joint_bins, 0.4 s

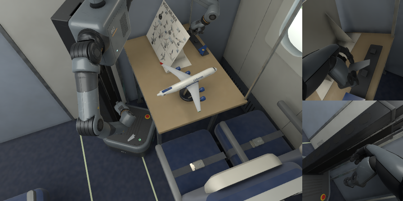R joints 16 56 -97 88 -55 40 16, 83 -131 751, -6 40 -91, -81 51 28, 54, tips 17 11 124, 27 80 125, 6 83 125, -13 40 67. L joints 50 71 -76 57 -89 93 -2, 453 504 946, 10 12 -99, 100 -1 10, 12, tips 18 -26 107, 26 -64 109, 6 -44 68, -13 -41 60. Torso joints 814. Base. Camera 531 -735 1939, -20 51 -84, 96 27 -6

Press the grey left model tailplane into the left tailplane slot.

158 160 131 187 104 136 140 69 128 136 128 127 121 128 128 121 128 128 128 128 141 105 141 121 147 136 195 28 128 128 128 128 128 128 128 128 128 128 128 128 128 128 128 128
